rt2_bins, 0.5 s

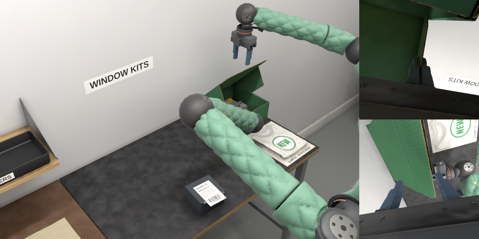R 872 -219 382, 0 3 -100, -100 1 0, 66. L 891 -115 184, 100 1 0, -1 100 0, 2. Base. Camera -202 983 1223, 63 -50 -59, -63 -78 -2

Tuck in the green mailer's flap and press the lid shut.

0 140 130 119 123 130 134 102 128 128 128 128 128 128 255 128 128 128
